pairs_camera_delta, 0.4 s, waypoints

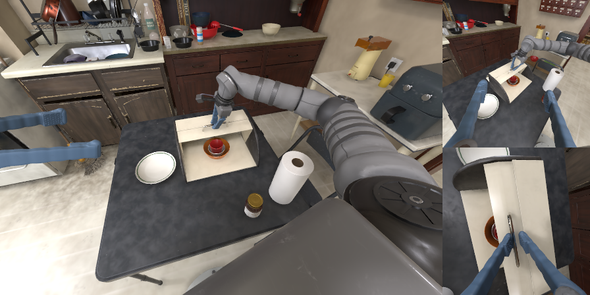R -28 -109 781, -24 45 86, -25 -88 40, 12. L -278 -30 320, 53 -22 82, 79 48 -38, 124. Camera 1426, 0 -67 -74

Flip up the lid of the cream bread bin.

R: position x=-6 y=-19 z=+14 rotation rx=+0.4 ry=-0.5 rz=+0.3 grip=-1 | L: position x=+0 y=+0 z=+0 rotation rx=+0.0 ry=+0.1 rz=+0.0
